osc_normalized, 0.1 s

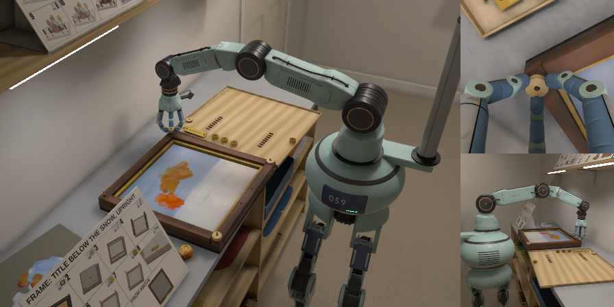R -27 -701 80, 3 -1 -100, 87 49 2, 23, tips 0 -19 146, 17 10 146, -17 10 146. Base. Camera 1343 142 1110, -74 -32 -59, -41 91 1

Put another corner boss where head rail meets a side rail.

[0.000, 0.000, -0.016, 0.000, 0.000, 0.000, 0.89, 0.000, 0.000, 0.000, 0.000, 0.000, 0.000, 0.000, 0.000, 0.000, 0.000, 0.000, 0.000]
